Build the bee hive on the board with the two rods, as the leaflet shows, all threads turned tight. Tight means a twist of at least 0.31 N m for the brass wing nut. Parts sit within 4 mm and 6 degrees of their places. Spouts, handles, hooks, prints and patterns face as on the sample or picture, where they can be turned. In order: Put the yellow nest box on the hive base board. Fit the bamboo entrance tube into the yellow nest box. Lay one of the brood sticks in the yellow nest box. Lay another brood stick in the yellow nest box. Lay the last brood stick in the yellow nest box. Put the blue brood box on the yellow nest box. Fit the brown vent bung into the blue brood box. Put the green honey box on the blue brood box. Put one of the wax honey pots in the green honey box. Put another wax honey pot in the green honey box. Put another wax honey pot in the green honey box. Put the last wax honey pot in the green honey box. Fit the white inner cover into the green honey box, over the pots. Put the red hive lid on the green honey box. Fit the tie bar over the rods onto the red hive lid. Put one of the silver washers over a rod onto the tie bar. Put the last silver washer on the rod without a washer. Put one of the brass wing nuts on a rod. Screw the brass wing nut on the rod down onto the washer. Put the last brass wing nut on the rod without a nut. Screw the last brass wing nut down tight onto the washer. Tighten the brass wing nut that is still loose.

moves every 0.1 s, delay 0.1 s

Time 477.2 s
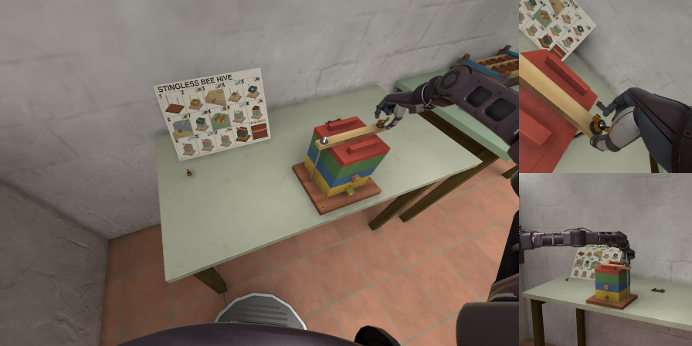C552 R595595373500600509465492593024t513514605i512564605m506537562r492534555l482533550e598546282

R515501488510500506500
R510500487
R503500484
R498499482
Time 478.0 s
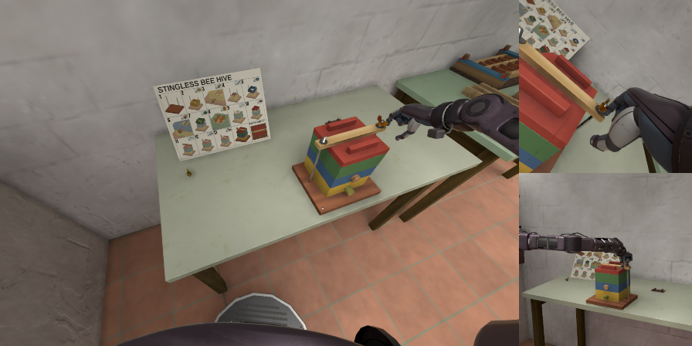C552 R598596363492597522466476591025t513514605i511567606m506537562r492534555l482533550e608549268

R481499508i502497499
R486500513
R493501516i501501500
R500501517i500503501
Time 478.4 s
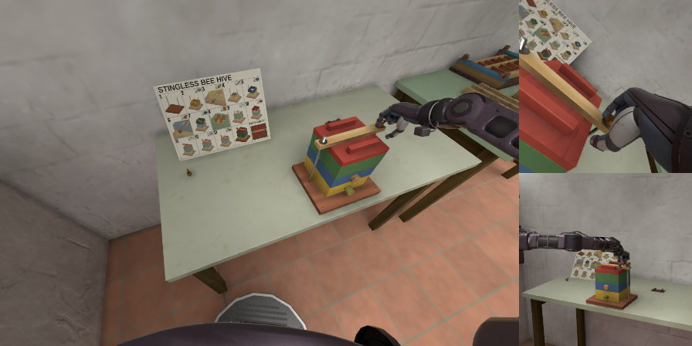C552 R592596366492597522466476591021t513514605i513560604m506537562r492534555l482533550e606548271

R506500515i500504501
R512500510i499505500
R516499504
R518499498i499505500
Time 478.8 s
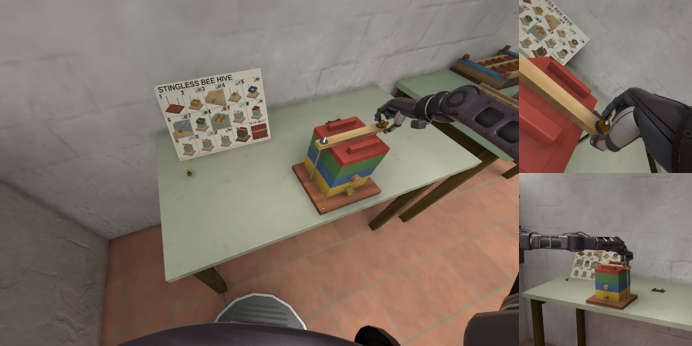C552 R595596372492597522466477591022t513514605i514562605m506537562r492534555l482533550e602551277

R516499492
R513499486i499502500
R506499482
R499499481i499498500
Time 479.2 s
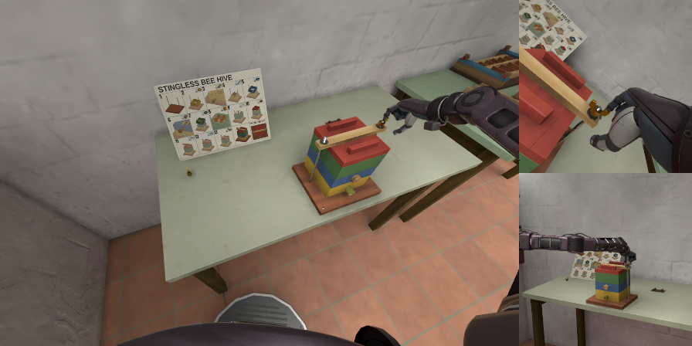C552 R601596369492597522466476591026t513514605i513569605m506537562r492534555l482533550e605551272

R492499483i499496500
R485499487i500494500
R481499493i501493500e504493493
R480499499i502493500
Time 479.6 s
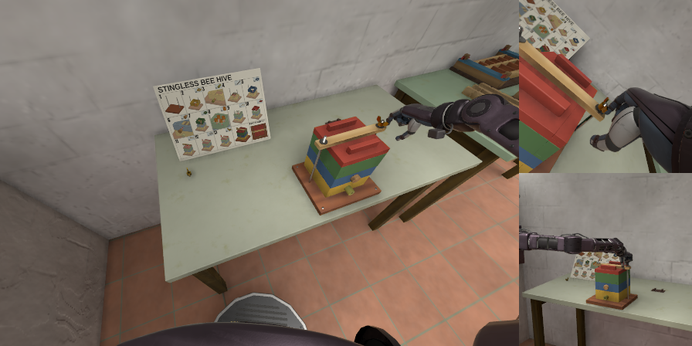C552 R598596364492597522466476591026t513514605i511569605m506537562r492534555l482533550e608550268

R481499506
R484500513i501498500
R491500516
R498500517i500502501
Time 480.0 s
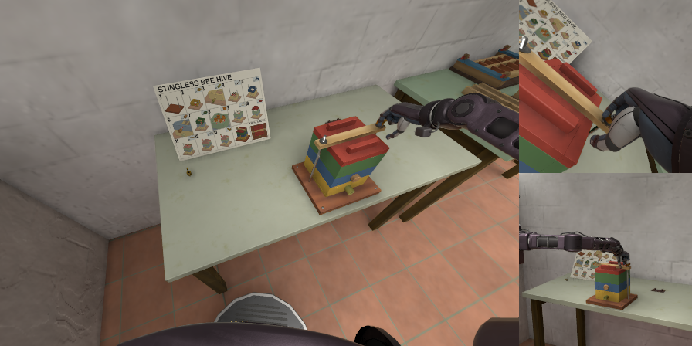C552 R591596367492597522466476591022t513514605i513560605m506537562r492534555l482533550e606549272

R505500515i500503501
R511500511501500500500i500504501
R516500506i500504500
R518500499i500505500
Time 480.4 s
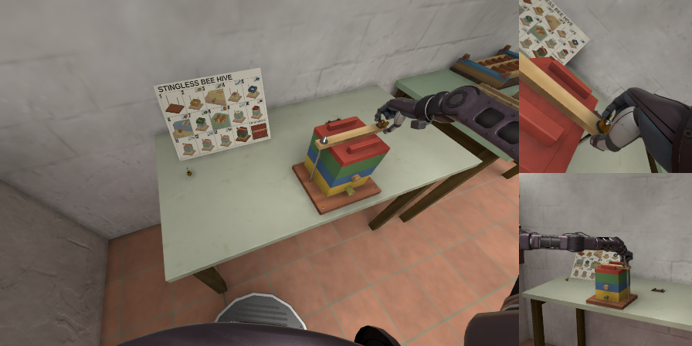C552 R594596372492597522466476591022t513514605i513561606m506537562r492534555l482533550e603550276

R517499493i499505500
R513499487
R507499483
R500499481i499498499
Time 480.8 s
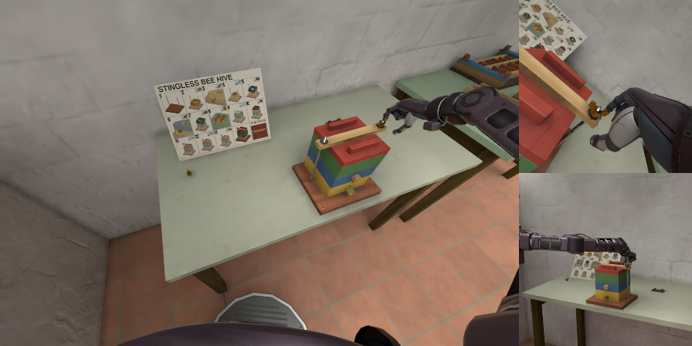C552 R600596370492597523466476591025t513514605i513568606m506537562r492534555l482533550e604552274

R493499483i499496499
R487499486i500495499e508492487
R482499491i500494500
R480499497i501494500
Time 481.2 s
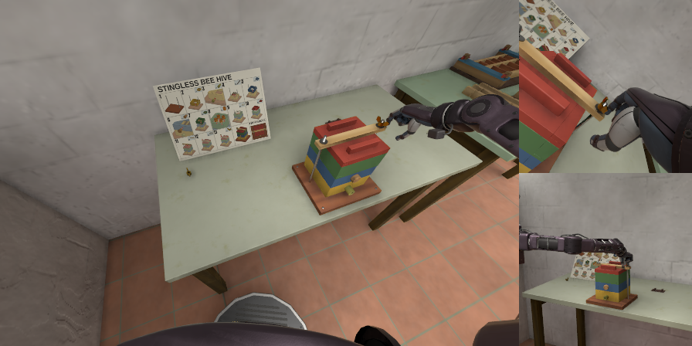C552 R599597364492597523466476591025t513514605i511568605m506537562r492534555l482533550e608550268

R480499505i502495500
R483499511
R489500515
R496500517i501502501
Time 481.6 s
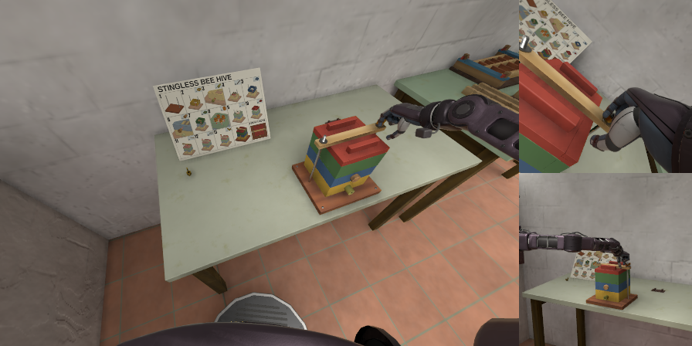C552 R592596366492597523466476591022t513514605i513560605m506537562r492534555l482533550e606549271

R504500516i500503501
R510500513i500504501
R514500507i499505500
R515499500i499505500
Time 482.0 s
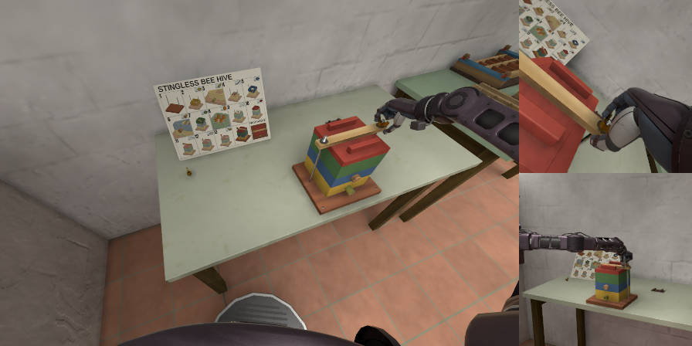C552 R593596372491597523466476591022t513514605i514561605m506537562r492534555l482533550e603550276

R513499496i499505500
R508499496i499503500
hold
Ri499499500
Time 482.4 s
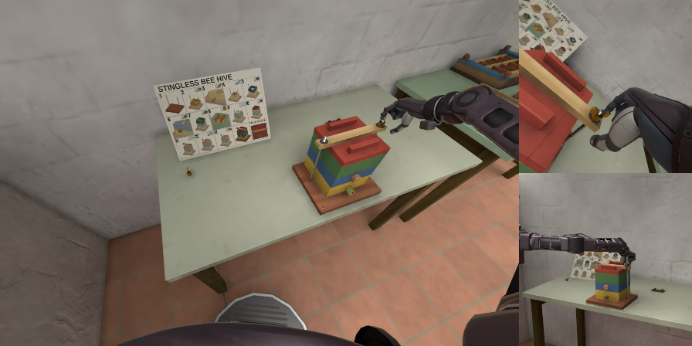C552 R598596371491597523466476591025t513514605i513568606m506537562r492534555l482533550e603552276

hold
Ri499498500
Ri499497500
hold
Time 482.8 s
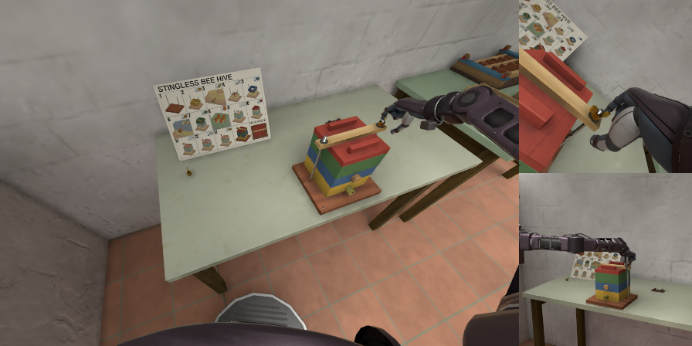C552 R598596371492597523466476591025t513514605i513567606m506537562r492534555l482533550e603552276

Ri499497500
Ri500497499
Ri500497499
hold
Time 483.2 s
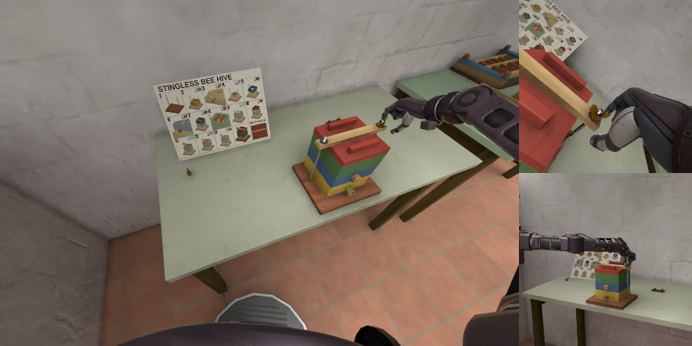C552 R599596371492597523466476591024t513514605i512565605m506537562r492534555l482533550e603552276

hold
Ri500498500
R501499497
R504499493
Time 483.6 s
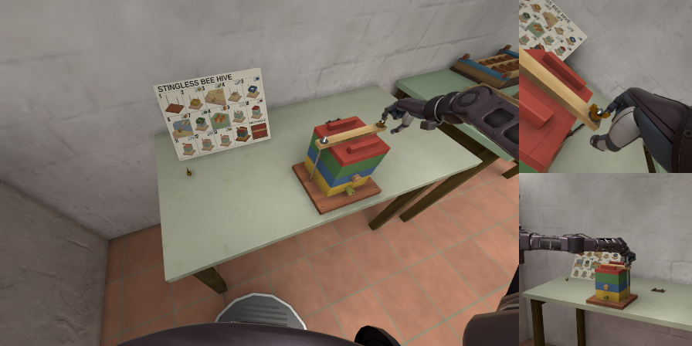C552 R599596371492597523466476591024t513514605i512565605m506537562r492534555l482533550e603552276

R507500489
R505500486
R502499484
R496499485i501496500
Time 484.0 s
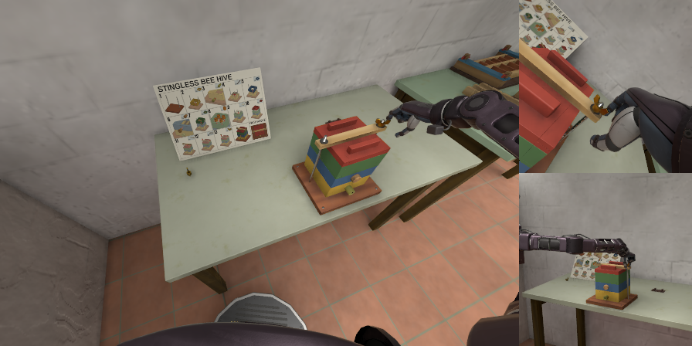C552 R601597367492597523466476591024t513514605i512566605m506537562r492534555l482533550e605552272

R490499487
R485499491
R483499495
R482499500i501497500e500493502
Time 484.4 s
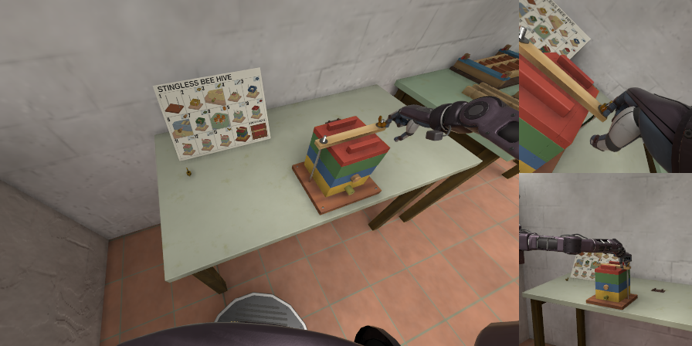C552 R597597363492597523466476591023t513514605i512564605m506537562r492534555l482533550e608550267

R483499505e496494508
R487499511i501500500e494498512
R492500512e493502512
R496500508i500503501e495504507
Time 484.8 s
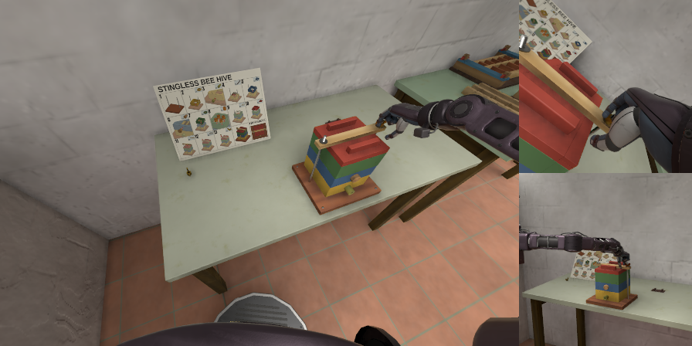C552 R592596366492597523466476591021t513514605i513560605m506537562r492534555l482533550e607548270

Ri500504501e499501503
Ri500504500
Ri500504500
Ri499504500
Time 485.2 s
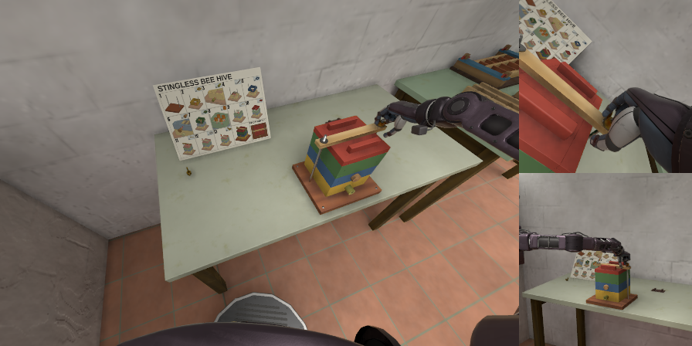C552 R592596367492597523466476591023t513514605i514563605m506537562r492534555l482533550e606548272

hold
Ri499504500
hold
hold
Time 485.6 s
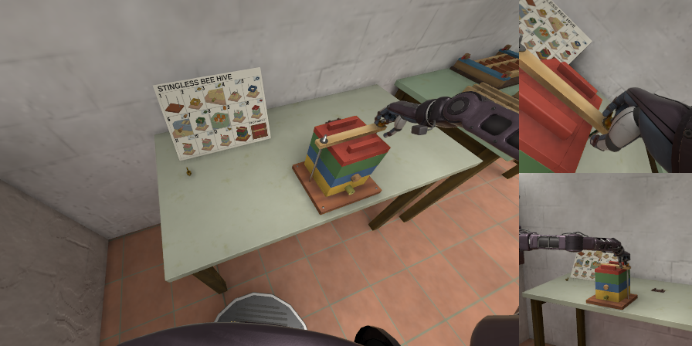C552 R592596367492597523466476591023t513514605i513564605m506537562r492534555l482533550e606548272

R500499505
R501499510
R504500511i499504500
R506500508
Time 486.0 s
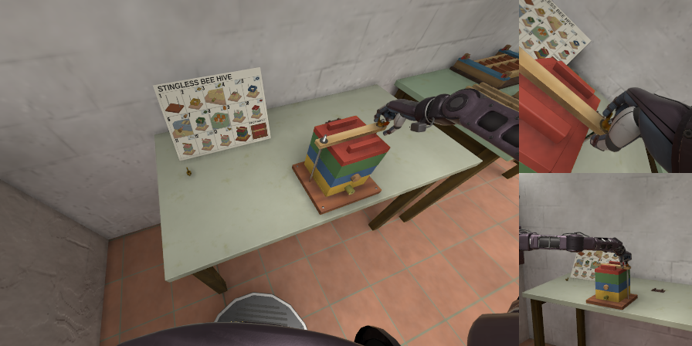C552 R592596370491597523466476591023t513514605i513565605m506537562r492534555l482533550e604549274

R505500504
hold
hold
Ri499501500
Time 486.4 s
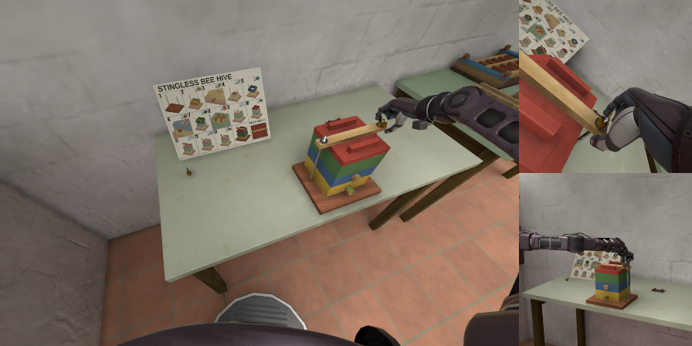C552 R594596372492597523466476591024t513514605i513566605m506537562r492534555l482533550e603550276

R500499500
R505499501
R509500500
R512500497
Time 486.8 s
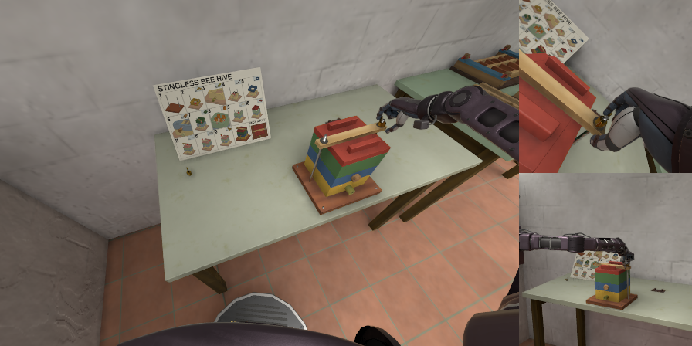C552 R596596372492597523466476591024t513514605i512566605m506537562r492534555l482533550e603550276

R512499495i499500500
R508499495
hold
Ri500497499
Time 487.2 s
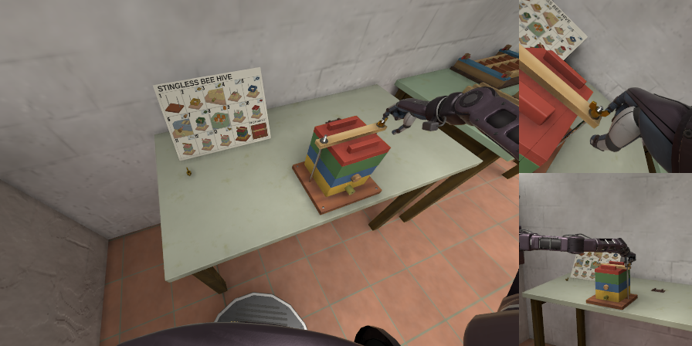C552 R599597371491597523466476591025t513514605i512567606m506537562r492534555l482533550e603551275

hold
hold
R502499495i501497500
R504499490
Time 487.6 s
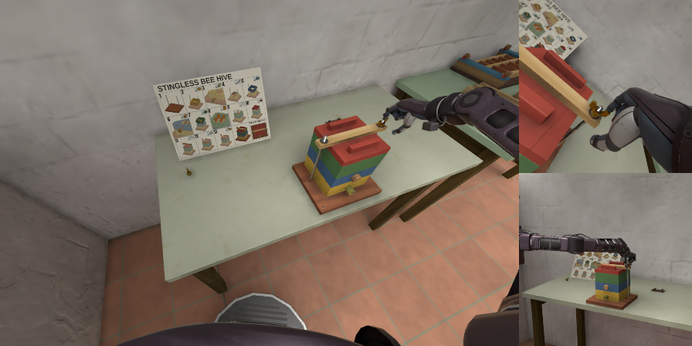C552 R600597371492597523466476591024t513514605i512566605m506537562r492534555l482533550e603551275

R503499486i501496500
R500499486
R498499490i500494500
hold
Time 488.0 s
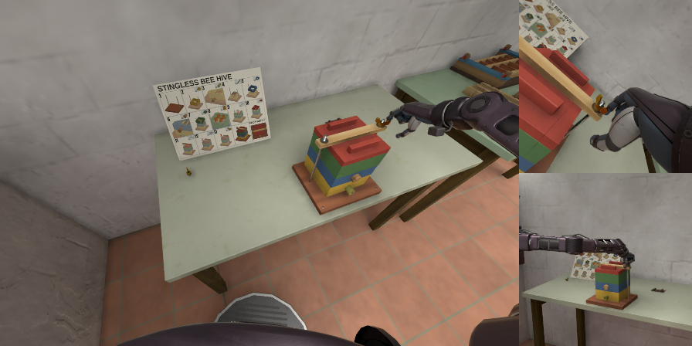C552 R601597366492597523466476591025t513514605i513567605m506537562r492534555l482533550e606551270

Ri500494500
hold
R499499500i501495500
R498499506
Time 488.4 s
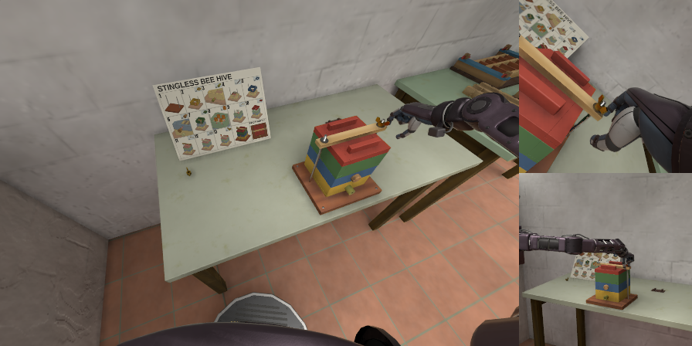C552 R601597366492597523466476591024t513514605i512565605m506537562r492534555l482533550e606551270

R497499513
R493499516i500501500
R490499513i500503500
R486498507
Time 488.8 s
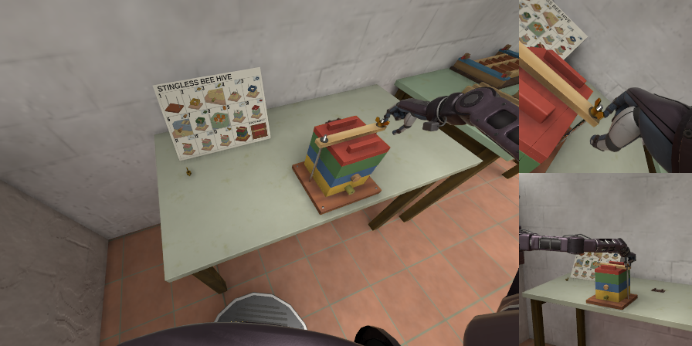C552 R599597371491597523466476591022t513514605i513562605m506537562r492534555l482533550e603552275

R484498501i500502500
R484498495
R485499490
R490499486e509492487
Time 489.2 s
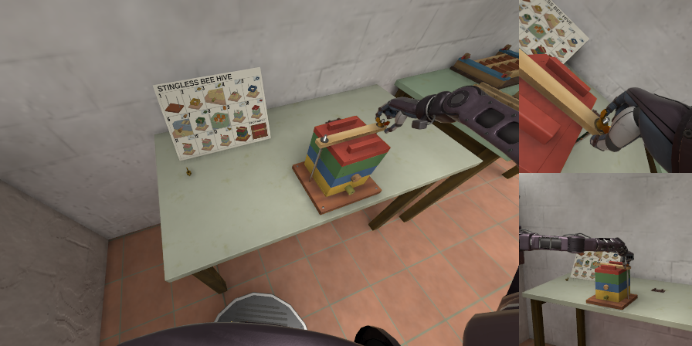C552 R593596371492597523466476591024t513514605i512565605m506537562r492534555l482533550e604550275

R494499484
R497498488
hold
R498499498i501497500
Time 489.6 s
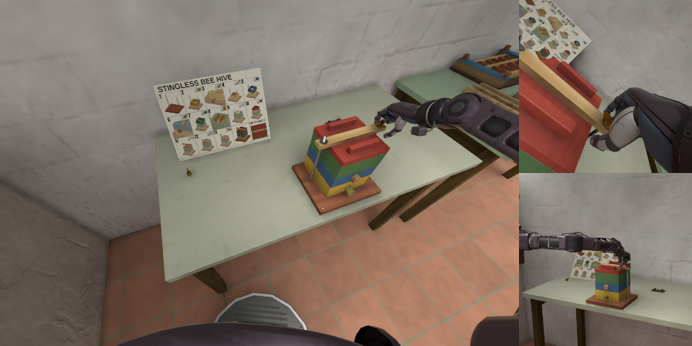C552 R592597367492597523466476591025t513514605i512567605m506537562r492534555l482533550e606549271

Ri501496500
hold
Ri500496500
hold
R498495501i500495499
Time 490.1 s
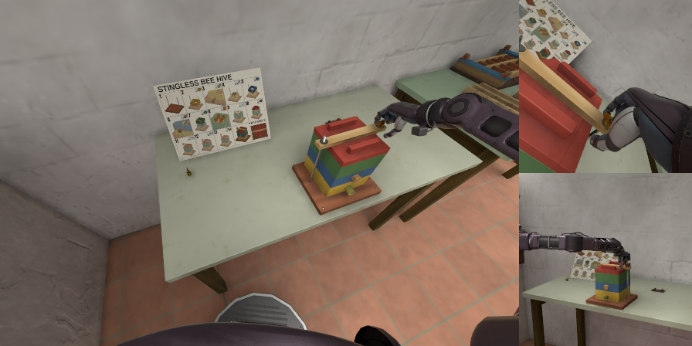C552 R592597367492597523466476591024t513514605i512566606m506537562r492534555l482533550e606549271

R498490504
R499481505
R499473503
R499465501i500502501
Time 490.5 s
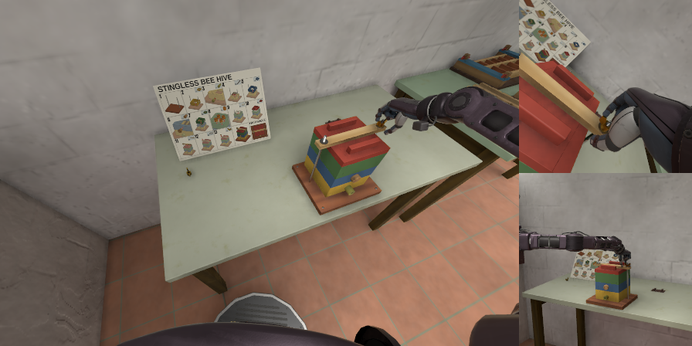C552 R592593369492597523466476591022t513514605i513562605m506537562r492534555l482533550e605548272

R499462499
R499473499
Ri500501500
hold
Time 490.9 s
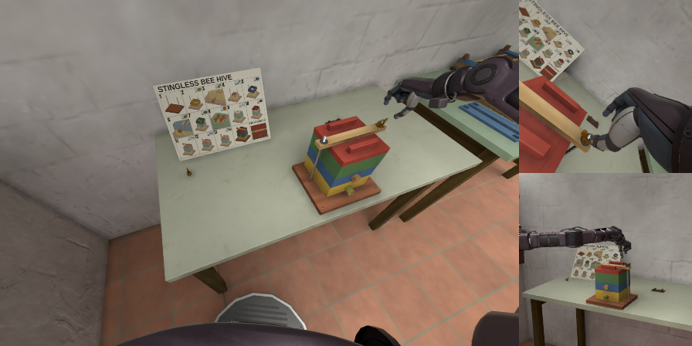C552 R592580369492597523466476591023t513514605i513564606m506537562r492534555l482533550e605543272

hold
R498499499
hold
B502498505
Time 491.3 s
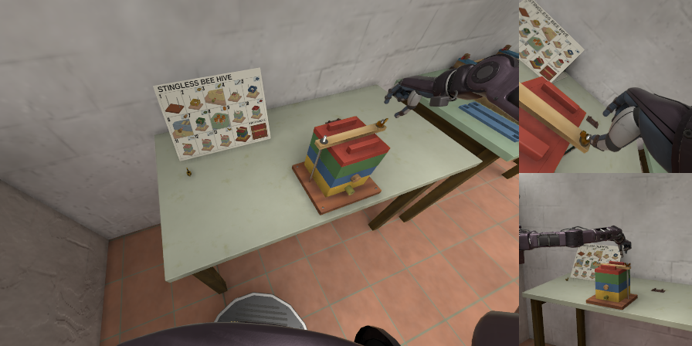C552 R592580369492597523466476591023t513514605i513564606m506537562r492534555l482533550e605543272

B504495515
B507492527
B510489537
B514486547
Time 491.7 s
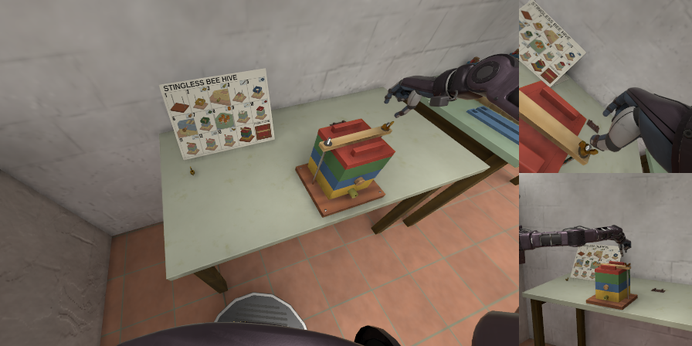C552 R592580369492597523466475591023t513514605i513564606m506537562r492534555l482533550e605543275

B516483555
B518481563
B521479570
B522478575
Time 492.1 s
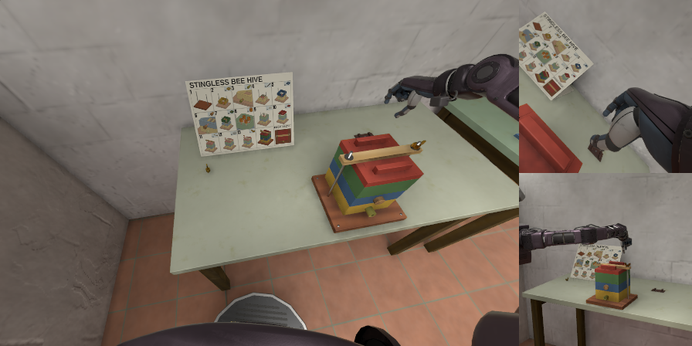C552 R592580369492597523466476591023t513514605i513564606m506537562r492534555l482533550e605543273

B523476579
B524476581
B524476582
B524476582
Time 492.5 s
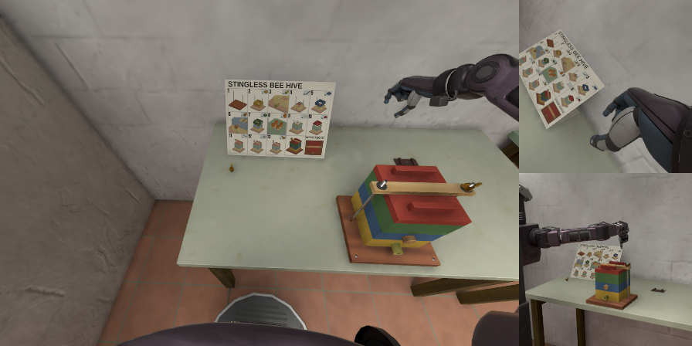C552 R591580369492597523466476591023t513514605i513564606m506537562r492534555l482533550e604543277

B523477579
B522478574
B520480568
B518481562
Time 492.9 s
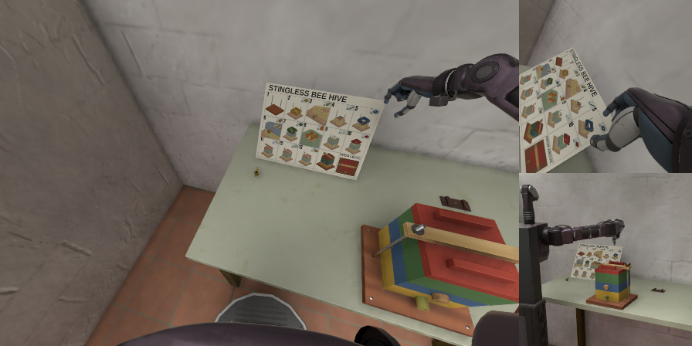C552 R591580369492597523466476591023t513514605i513564606m506537562r492534555l482533550e604543276

B516483555
B513486547
R499499498 B511489537
B508492526
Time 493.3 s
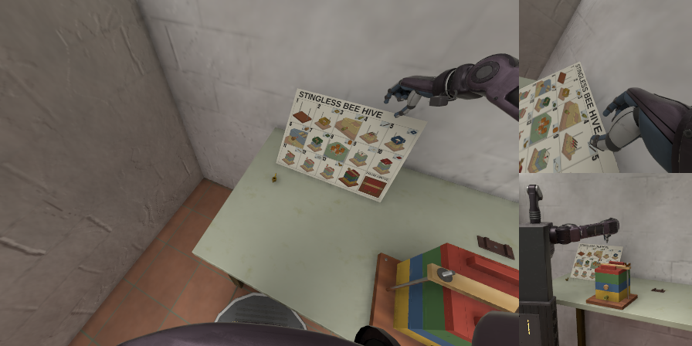C552 R591580369492597523466476591023t513514605i513564606m506537562r492534555l482533550e604543274

B504495515
hold
hold
hold
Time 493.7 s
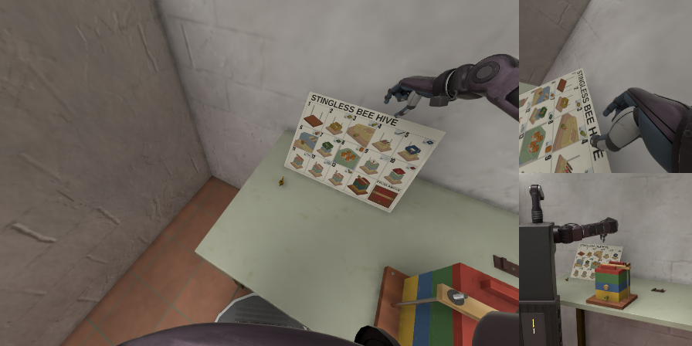C552 R591580369492597523466476591023t513514605i513564606m506537562r492534555l482533550e605543272

hold
hold
R483515498498495499500t500502500i500498500
R466529495497489499500t501513498i501487498m499500499r500500499l501500499
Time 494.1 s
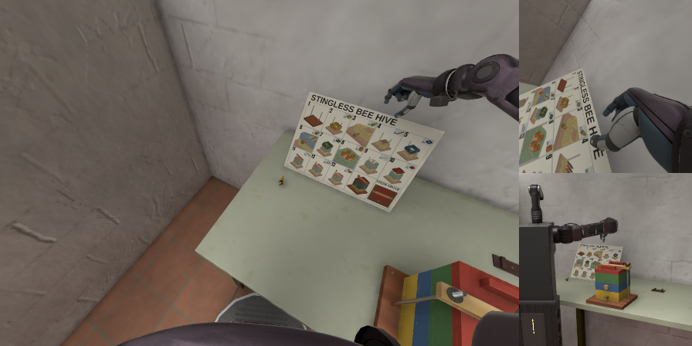C552 R591580369492597523465476591023t513514605i513564606m506537562r492534555l482533550e605544273

R457536494496486498500t500505500i500495500m499500500r499500500l501500500
R458536495496487498500t501515497i502486497m500500499r500500499l500500499
R458537494496487498500t500497501i500503501m500500501r500500501l500500501
R458537494497486498500e489514515
